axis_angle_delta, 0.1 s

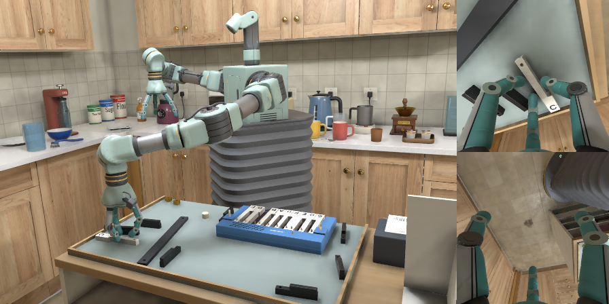R 375 -253 277, 0 0 -100, 0 100 0, 142, tips 0 -82 147, 71 41 147, -71 41 147. L 595 406 34, 0 0 -100, 67 75 0, 30, tips 0 23 147, 20 -11 147, -20 -11 147. Base. Camera 618 1488 505, -30 -93 -23, -95 32 -4

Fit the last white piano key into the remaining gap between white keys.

right position: 0.0 0.0 0.0
left position: 0.0 0.0 -0.7; rotation: 0.74 -0.55 -0.39 0.1; gripper: 3.0; thumb: 0.0 0.0 0.0; index: 0.0 0.0 0.0; middle: 0.0 0.0 0.0
base: 0.0 0.0 0.0
